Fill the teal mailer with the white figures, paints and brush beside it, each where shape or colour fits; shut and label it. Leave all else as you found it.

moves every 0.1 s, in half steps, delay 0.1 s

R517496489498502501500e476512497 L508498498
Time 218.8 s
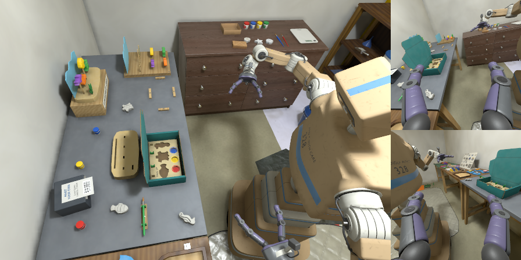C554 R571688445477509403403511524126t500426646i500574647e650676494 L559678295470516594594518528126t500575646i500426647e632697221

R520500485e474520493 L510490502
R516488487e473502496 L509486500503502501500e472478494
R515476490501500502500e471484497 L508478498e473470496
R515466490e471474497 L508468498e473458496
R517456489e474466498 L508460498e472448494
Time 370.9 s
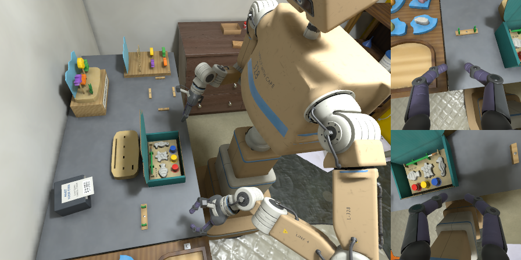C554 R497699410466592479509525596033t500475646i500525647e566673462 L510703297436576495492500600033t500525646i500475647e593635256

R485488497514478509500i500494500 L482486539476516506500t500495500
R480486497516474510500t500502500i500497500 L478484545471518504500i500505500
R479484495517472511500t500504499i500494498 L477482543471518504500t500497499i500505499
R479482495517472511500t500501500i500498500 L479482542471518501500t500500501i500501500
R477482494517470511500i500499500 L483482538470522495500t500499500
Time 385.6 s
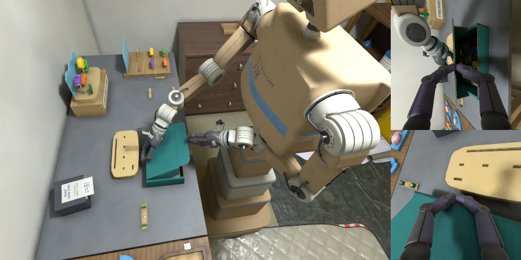C554 R454721365457574449462537585000t500493646i500506646e526655439 L505694374417549525552585508000t500508644i500494645e603672319

Rt500513494i500482491 Lt500497499i500506498
Lt500502501i500499501
Ri500482491 L500504500i500499500
L499510498i500499500
L496516497
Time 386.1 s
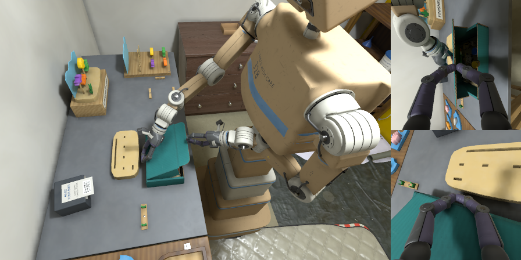C554 R454721365457574449462537585000t500494645i500505646e526655439 L505695374417549525552585508000t500509645i500494644e603672319

L493518495t500491495i500513494
L491520496t500486493i500519490e485502483
L494518496e486502485
L491518496500500500500i500521490e488502490
L487520497t500485493i500521489
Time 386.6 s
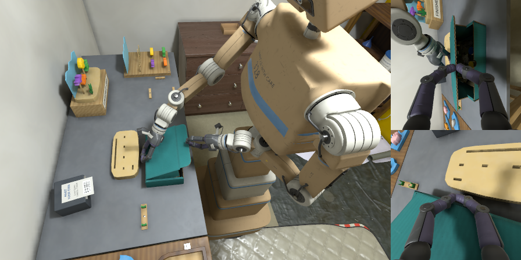C554 R454721365457574449462537585000t500494645i500505646e526655439 L504700374417549525552585508000t500508644i500494643e602672316

L485520497t500484492i500522489
L483522498t500482491
L482522496t500480490i500523488
L482520496
L482518496t500478489i500525487
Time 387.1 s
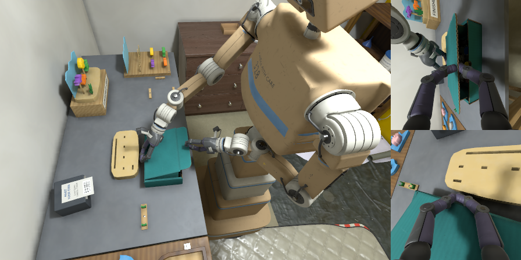C554 R453721365456574448462537585000t500494645i500505646e525655438 L503705374417549526553585507000t500510645i500496642e600672315

L479514495
Lt500476487i500526485
hold
Lt500474485i500527484
hold
Lt500472484i500528482
Li500529481
L485502497t500471483i500530480
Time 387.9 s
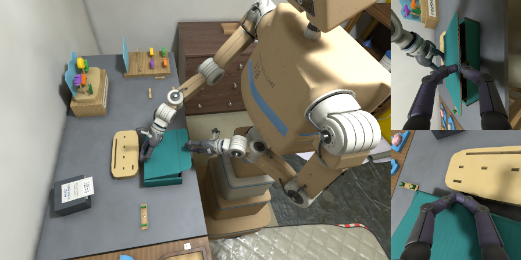C554 R453721365456574448462537585000t500494645i500505646e525655438 L502708374417550526553585507000t500511646i500498642e599672315

L483504498
L480506497t500470482i500532479
L479508495
L477508494
L477506494
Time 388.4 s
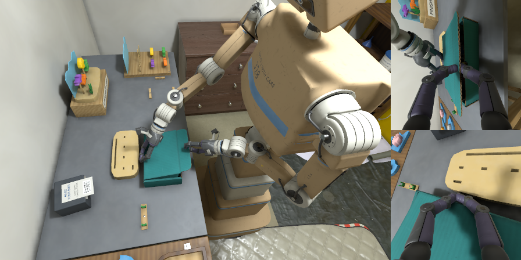C554 R453720365456574448462537585000t500494645i500506646e525654438 L502709374417550526553584507000t500511646i500498642e599672315

Ri500481490
hold
hold
L478502496
L475506495
L472506494
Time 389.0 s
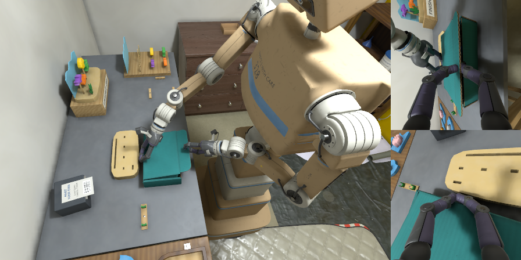C554 R452720365456573448462537585000t500495645i500506646e525654438 L501710374418550526553584507000t500511646i500499641e599672315

L471504492
L471502492
hold
hold
hold
L473500491
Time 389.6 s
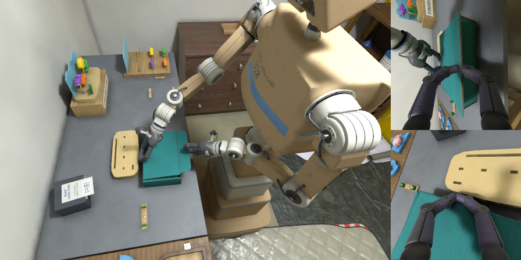C554 R452720365456573448462537585000t500495645i500506646e524654438 L501712374418550526554584507000t500513646i500501640e598673315

L471504492
L469506491
L470504493t500466480
hold
L473498491
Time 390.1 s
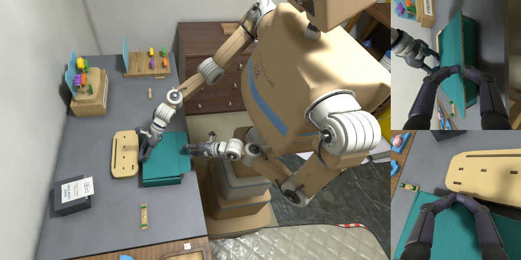C554 R452720365456573448462537585000t500495645i500506646e524654438 L499714373418551526554584507000t500515647i500502639e597673316

hold
hold
L471498492
L469502491
L469502491i500526483
L469500491
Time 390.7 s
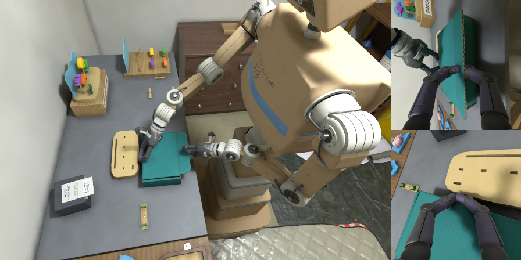C554 R452720365456573448462537585000t500495645i500506646e524654438 L499714373418551526554584507000t500515647i500503639e596673316

L469498491
hold
hold
hold
L469496491
L467500492
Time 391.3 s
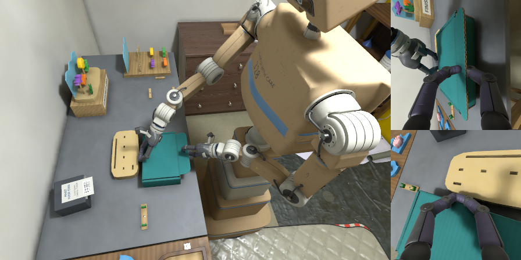C554 R452720365456573448461537585000t500495645i500506646e524654438 L498715373418551526554584506000t500516647i500504638e595673316

L466500491
L469500491
L469500491
hold
hold
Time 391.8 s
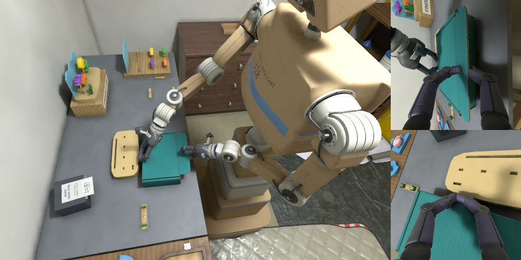C554 R452720365456573448461537585000t500495645i500506646e524654438 L497716373418551526554584507000t500517647i500504637e594673316

L478500491i500523487
L485500492
L496502493
L506502495
L513502495
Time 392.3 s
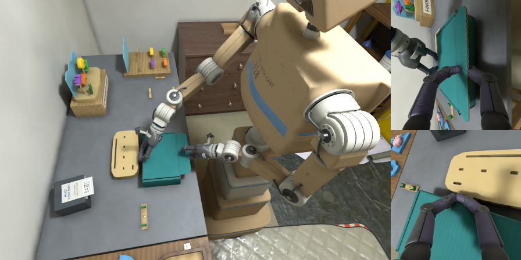C554 R452720365456573448461537585000t500495645i500506646e524654438 L498716373417550526553584507000t500517648i500504637e596673316

L518502500501500502500
L519504502i500525484
L517504502t500472486i500520488
L513502503t500490496i500508496
Lt500502500i500501500
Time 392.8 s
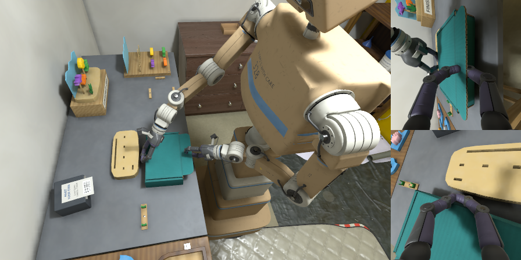C554 R454721365457574449462537585000t500494645i500505646e526655439 L502717373416548525551585507000t500515648i500502639e599672316

Lt500504500i500498500
L505500502t500504499i500498500
Lt500502499
Li500499500
hold
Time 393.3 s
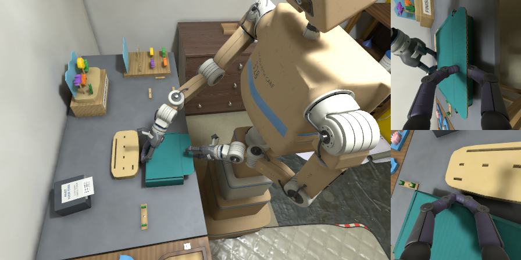C554 R454721365457574449462537585000t500494645i500505646e526656439 L503717373417549526552585507004t500520647i500500639e600672316

hold
Lt500498500i500495503
L503496501t500497499i500491505
L508498503t500496499i500489506
L513498503
L517498502i500495502
L520498503i500497501
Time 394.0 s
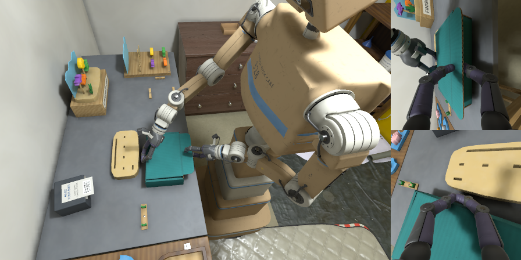C554 R454721365457574449462537585000t500494645i500505646e526656439 L504717373417549526552585508010t500517646i500490645e601672316

L518498504i500497501
L515498503
hold
hold
hold
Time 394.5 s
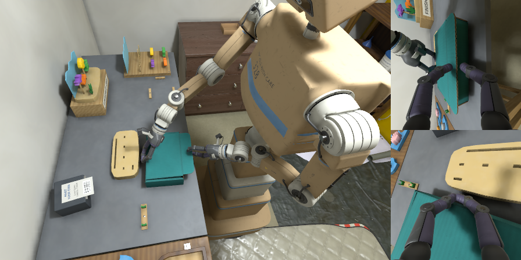C554 R454721365457574449462537585000t500494645i500505646e526656439 L507717374417549526552585508014t500516646i500486646e603672316

Li500499500
hold
L501498502t500499500
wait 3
R502498499 L506494499500502500500t500497499i500503499
R503498496500502500500 L510492497t500491496i500512495
R503498496500504500500 L512494496500502500500t500497499i500504499
R501498497 L512500496500502500500t500491497i500513495
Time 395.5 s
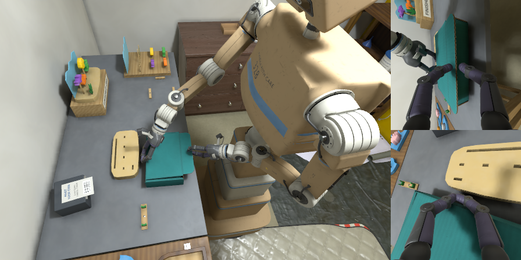C554 R454721365457574449463537585000t500494645i500505646e526655438 L508717374417549526552585507008t500512645i500488645e604672315

R499498498501502502500 L511508499500502500500t500488494i500518491
Rt500508497i500487494 L507514501t500488494
Rt500509496i500485493 L505520502t500490496i500518492
Rt500511495i500483491 L504520500t500491496i500516493
Rt500512494i500481490 L503520501t500492497i500515494
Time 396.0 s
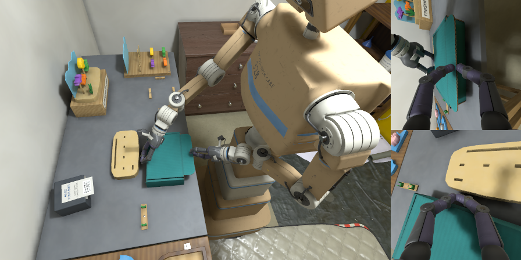C554 R454722364455574450464536586000t500494646i500505646e526655437 L510720373417549527552585507001t500509644i500490645e605672314

L501522502i500514494
L498522501t500495498i500510496
Rt500509495i500485492 L496520502t500499500i500507498
Rt500502499i500495498
Rt500501499i500497498 L498508501
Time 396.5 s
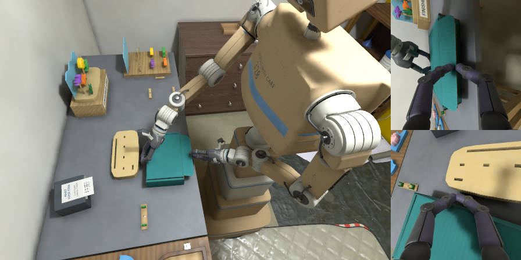C554 R454722364455574450464536586000t500494646i500505646e526655437 L510724373417548527552585507004t500507644i500487646e604672315

R503496501t500501499 Lt500499499
Ri500497498
hold
hold
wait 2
R499496503
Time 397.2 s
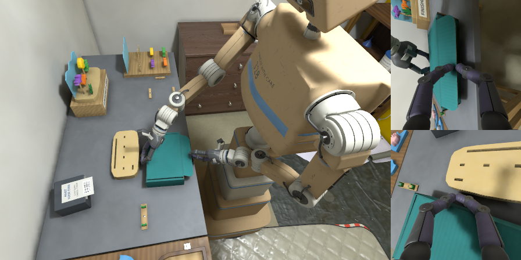C554 R454722364455574450464536586000t500493645i500506646e526655437 L510724373417548527552585507004t500508644i500487646e603672315

hold
hold
hold
R504498500500502500500 L498496501499502498500e489500492
L496490500
R504496500500502500500 L494484501
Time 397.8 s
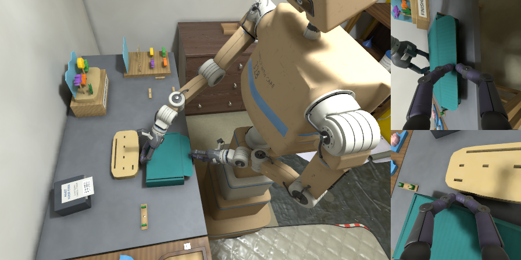C554 R454722364455574450464536586000t500493645i500506646e526655437 L510724373417549528552585506003t500508644i500488646e603672314

R504496500500502500500 L493478499500502500500
Rt500504498i500494497 L492470497
R506498499t500508496i500487494 L490466498
Rt500512494i500481491 L487464497
L483464498t500499500i500501500
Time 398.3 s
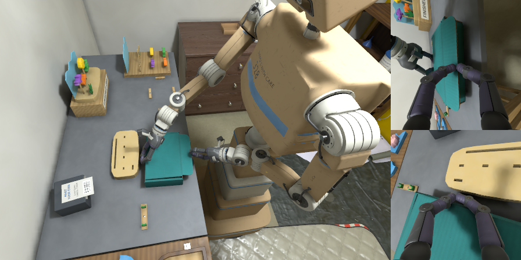C554 R454721364455574451465536587000t500493645i500506646e527655437 L509719373418550529553585505000t500509644i500494644e603672312

L480462497i500499500
L480464497t500497499i500501499
Rt500512495i500481491 L475468495
L471472492t500497500i500502499
L470478491
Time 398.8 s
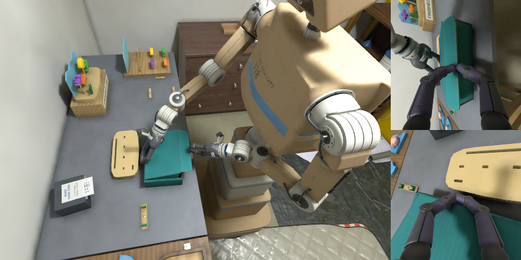C554 R453721364454574451465536586000t500494645i500505646e526655437 L506711373418550529553584505000t500510644i500493644e602672311

L472486490
L478490491t500495499i500501500
Ri500481490 Lt500494498
hold
hold
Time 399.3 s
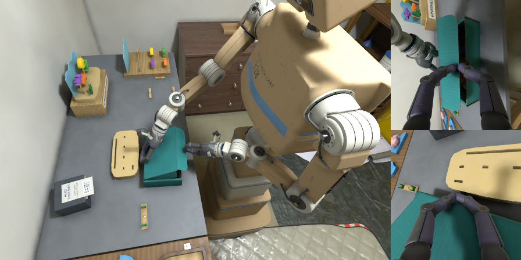C554 R453721364455574451465536586000t500494645i500506646e526655437 L502708371418549529553585505002t500512646i500493644e600672311

L491508500
L487518502
L481522503500500500500
L476522501
L478516500t500497499i500503500
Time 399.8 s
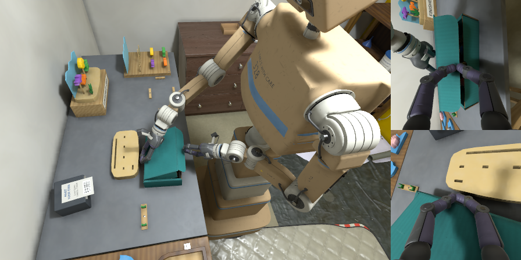C554 R453721364454574451465536587000t500494645i500506646e526655437 L501712372418549529553585505000t500508645i500495643e598672312

L487508500i500502500
L505496502t500501500i500497502
L525486505t500509501i500487504
L541478506t500515501i500481504
L548472507i500480504
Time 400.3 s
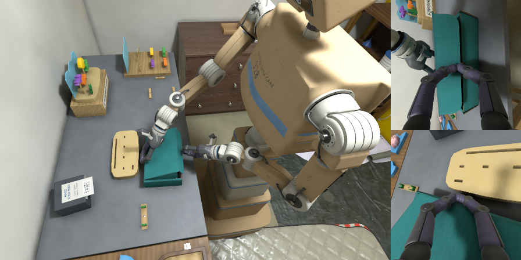C554 R453721364455574451465536587000t500494645i500506646e527655437 L500713372418549529553585505000t500511645i500495643e598672312

L539464505i500482502e523496493
L524456503500500500500t500503500i500492501
R505502502 L500450500501500497500i500498500
L484444499500500496500i500502500
L479448499
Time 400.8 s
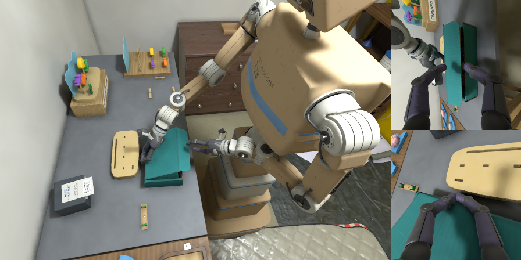C554 R454721364455574451465536587000t500494645i500505646e527655437 L508704373419550529554584506034t500524646i500474647e603671311

L484456499501500497500
L491474500
L498488501
hold
hold
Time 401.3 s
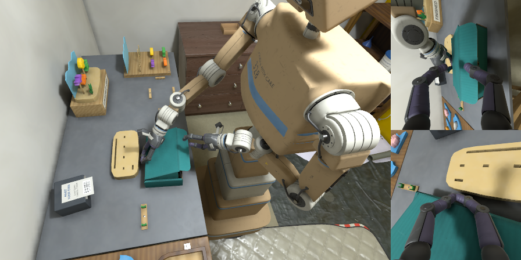C554 R454721364455574451465536587000t500494645i500505646e527656437 L504695372420552530556583506032t500524646i500476647e600672313

hold
L498514501499498503500
L495530498498498505500
L487534497
L479528498500500504500
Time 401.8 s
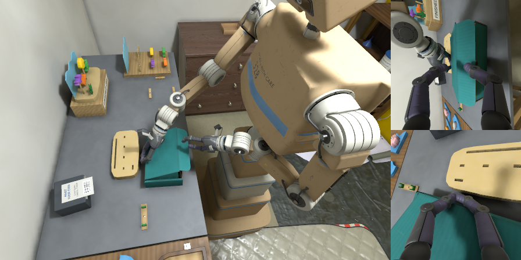C554 R454721364455574451465536587000t500494645i500505646e527656437 L503699372418550529554584506032t500524646i500476647e600672313

L471522497
L469516496
L467506497
L467500497
L471504497501500497500
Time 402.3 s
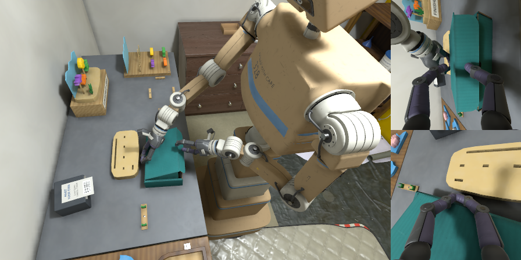C554 R454721364454574451465536587000t500494645i500505646e527655437 L495704371418549529553585506034t500526646i500476647e595672312

L480514497500500496500
L488520499500498496500
L495524498501498493500
L497524499501500493500t500498501
L500526500501500493500
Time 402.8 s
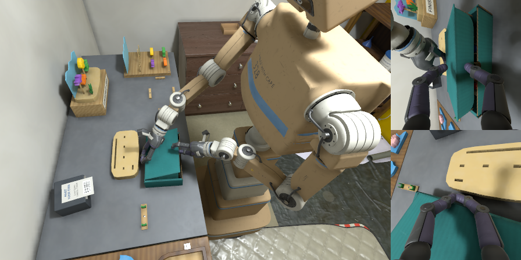C554 R454721364454574451465536587000t500494645i500505646e527655437 L492709371421554529558581507033t500525646i500476647e591672312

L503520501500500496500
L505516502500500496500t500499500
L504508500
hold
Li500502499
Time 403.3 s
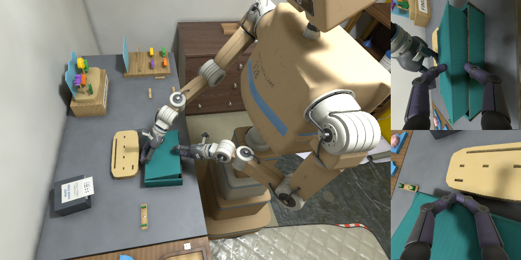C554 R454721364455574451465536587000t500494645i500505646e527655437 L493714371424557529562578507033t500525646i500475647e591672313

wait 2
L508494498t500499499
R505500502 L518488495i500503499
R501490502 L527480482t500498499i500503500
R497478499 L532476470t500499500i500501500e523496461
R503458501500502500500 L534472453t500501500
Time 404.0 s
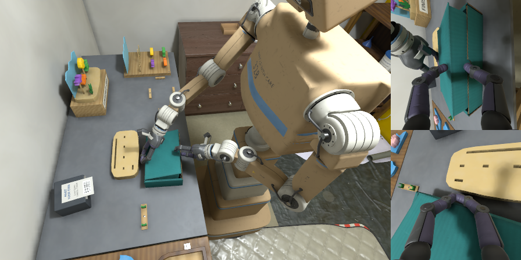C554 R454721364455574451465536587000t500494645i500505646e527655437 L496712369423557529562579507030t500524646i500477646e594672311

R517446507502502499500 L531472437t500496500i500504500
R546448519505504497500e525528536 L525472422499496503500
R569460525508506498500 L515474416497490504500
R584470529511508499500e556538530 L502476407495482507500i500504499
R587474529513508498500 L488478403494476510500t500492498i500513496
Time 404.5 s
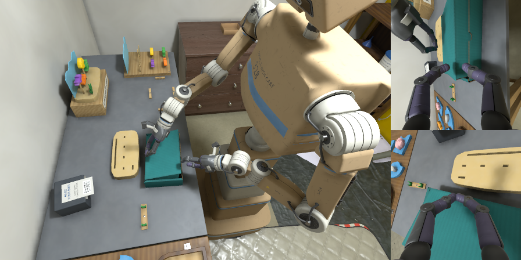C554 R462709367454577455468533589000t500494645i500505646e532662445 L503705351422557526560579509023t500520646i500480646e602668295

R580480529513508498500t500509496i500485493 L473480404493474513500t500497499i500505499
R574488525513508500500t500502499i500495498 L460484404494472514500t500492497i500511496
R562498520513508500500t500501499i500497498 L452486406494474514500t500503502i500494503
R550506515511506499500t500501499 L448488408494476514500
R534516509 L452494406494476514500t500505502i500492503e475500490
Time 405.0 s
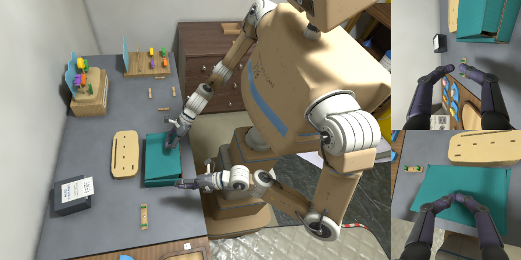C554 R482706373452581468475523594000t500493646i500506647e540667453 L494701324412548504548586517007t500513644i500490643e603665289

R521524505 L456498401496474513500e474500493
R513528504t500501499e506502504 L457500403493474513500e472504503
R513530503e507504501 L457500412493474513500e466508513
R511530503i500497499e508504498 L462500430495476512500
R506528504t500502499e510504497 L469498448497482511500
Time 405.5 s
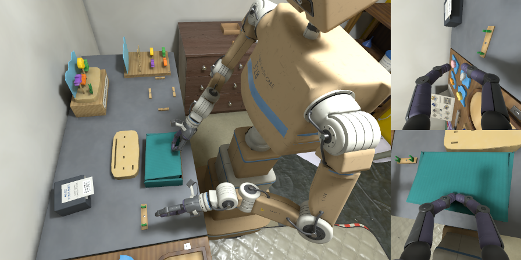C554 R488712375452582470477521595000t500492645i500506646e540667456 L481701297409537482533592521019t500518646i500482647e596666289

R505524502e511504495 L484498472496490506500
R505518502e510504493
R505510502e506502495 L501496502
Re503502496
hold
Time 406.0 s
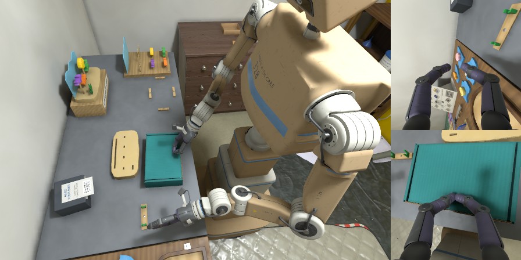C554 R488717375451582470477521595000t500492645i500505645e543668455 L477701290409532473526594522019t500518646i500482647e592667291

Rt500502499
R504502503
R504492503
R500478504i500499500
R494464514
R487456527497500499500i500498499
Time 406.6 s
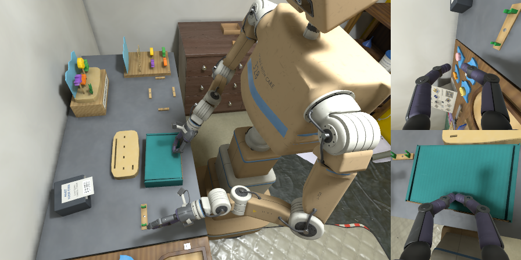C554 R488715375452582470476521595000t500492645i500506646e543668455 L476701290409532473527594522019t500518646i500482647e592667291

R476458546496498497500
R469462561496496497500
R464466570495496498500
R461470574495498498500i500497499
R468478564496498497500
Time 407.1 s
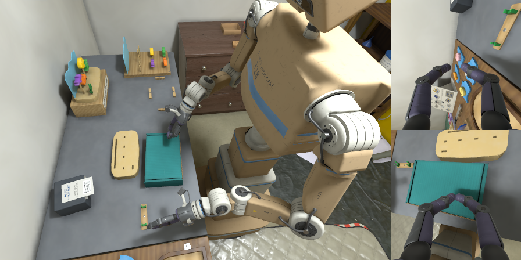C554 R481705389455582465474525593000t500492645i500506646e554671456 L477701290409532473527594522019t500518646i500482647e592667291

R476484550
R488490529
R496494513
hold
hold
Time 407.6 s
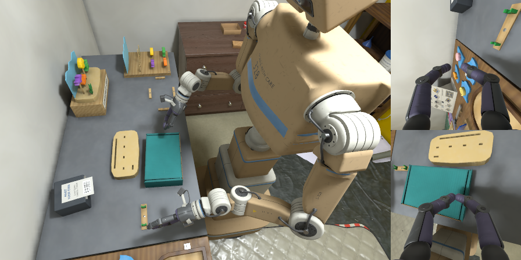C554 R476702397456582464473527593000t500492645i500506646e561671446 L476701290409532473527594522019t500518646i500482647e592667291

Rt500503499
R500498500499500498500
hold
hold
B501500499
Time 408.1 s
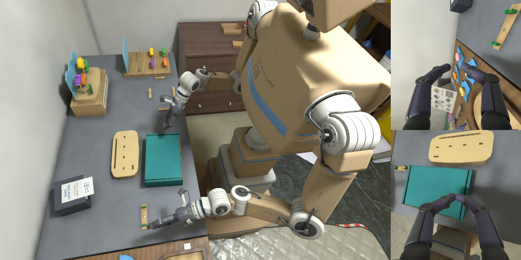C554 R476702397457582464474527593000t500492645i500506646e561671445 L476701290409532473527594522019t500518646i500482647e592667291

B505499490
B512497474
B520494458
B526492445
B530491437
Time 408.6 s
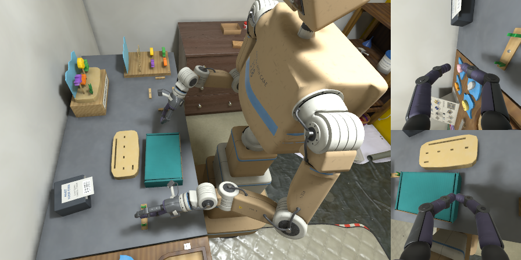C554 R471702408453582468482527595000t500492645i500506646e560671447 L462701301407532482528594520019t500518646i500482647e580667291

Rt500502499 B531490435
B528491442
B523493452
R507496501 B516495467
B507498484
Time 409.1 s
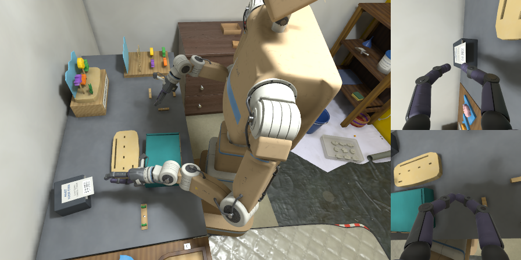C554 R462702435448582478503527596000t500492645i500506646e558671454 L430701332405532502532594513019t500518646i500482647e544667298

hold
hold
hold
hold
hold
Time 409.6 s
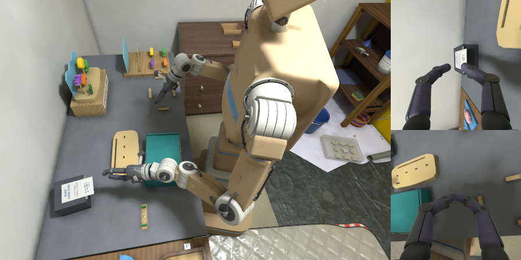C554 R463702436447582479504527596000t500492645i500506646e558671455 L429701334405532503532594513019t500518646i500482647e539667299

hold
hold
L484516499
L465536498
L459544499
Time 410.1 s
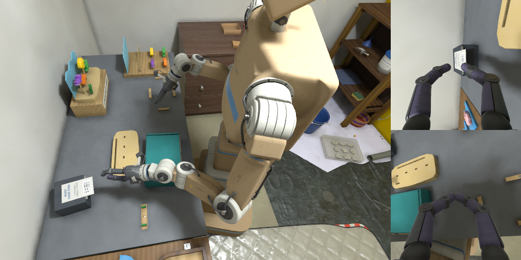C554 R463702436447582479504527596000t500492645i500506646e558671455 L426704334405532503532594513019t500518646i500482647e538667300

L465538498500502500500
L479522499
L494506501
L501498502
hold
